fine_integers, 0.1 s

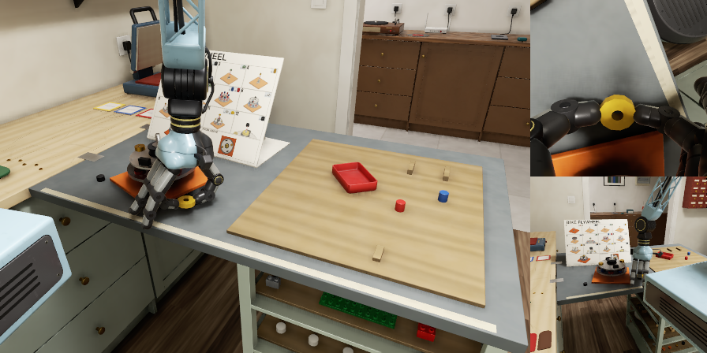R 565 -37 19, -9 8 -99, -75 65 13, 32, tips 0 -30 158, 30 95 176, 0 25 159, -30 103 173. Camera -69 -413 474, 84 25 -48, 28 -96 -2
56521,-3694,1929,12741,-28095,-1764,3191,0,-3002,15771,3034,9508,17600,0,2519,15931,-3034,10313,17332

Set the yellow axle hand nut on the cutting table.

56542,-3919,1717,12728,-28097,-1759,1723,0,-1972,15372,3034,9488,17607,0,842,15219,-3034,10822,16979
